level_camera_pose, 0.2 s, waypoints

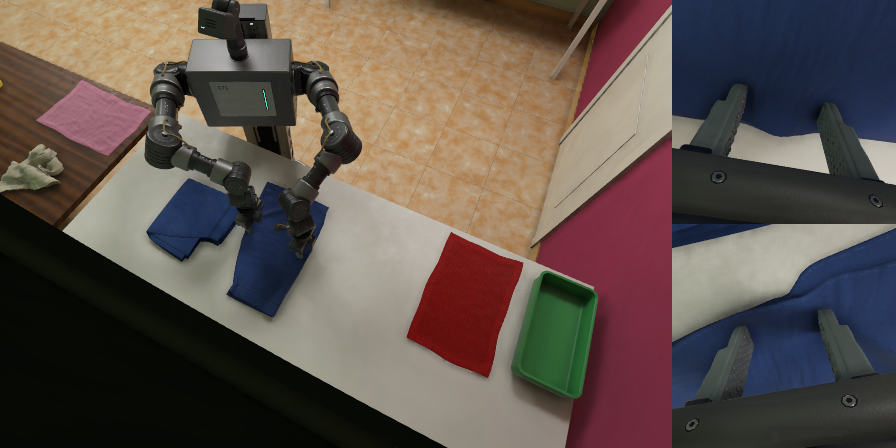R -299 1255 636, 1 100 0, 45 0 89, 54. L -106 1255 540, 0 100 -1, 44 1 90, 58. Base. Camera 1272, 1 89 45, 100 -1 0
R425814409501600500545500589054 L474814385500600499544501590058 B500500500

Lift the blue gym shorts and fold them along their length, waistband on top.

R425814409499600499544501590049 L474814385500600500544500590048 B500500501
